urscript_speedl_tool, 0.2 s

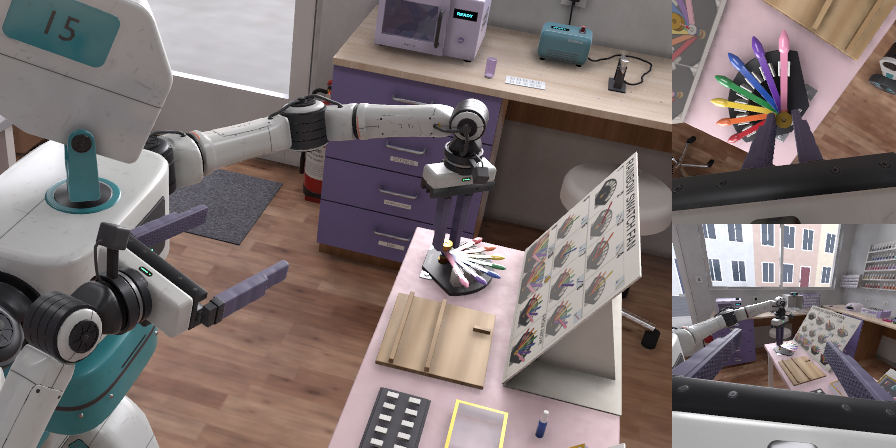R -66 612 906, 61 7 79, 78 12 -62, 128. L 297 908 1404, 0 100 0, -92 0 -38, 25. Base. Camera 963, 5 53 84, 100 -9 0

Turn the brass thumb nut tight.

speedl(in_tool([0.000, 0.000, 0.000, 0.00, 0.00, 0.00]), a=5) # right
rq_move(0) # right
speedl(in_tool([-0.001, -0.001, 0.000, 0.00, 0.00, 1.98]), a=5) # left
rq_move(255) # left
set_base([0.000, 0.000, 0.00])
